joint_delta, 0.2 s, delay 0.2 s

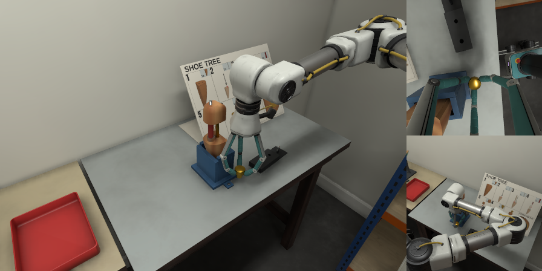R joints 94 49 -98 135 82 -84 -50, 451 -128 60, 1 0 -100, -72 69 0, 26, tips 0 -19 199, 17 10 199, -17 10 199. Torso joints 277. Base. Camera 112 298 577, 61 -52 -59, -65 -76 -1

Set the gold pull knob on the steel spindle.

R619520596526693423445485t500510497i484490494m515492495 B500500500
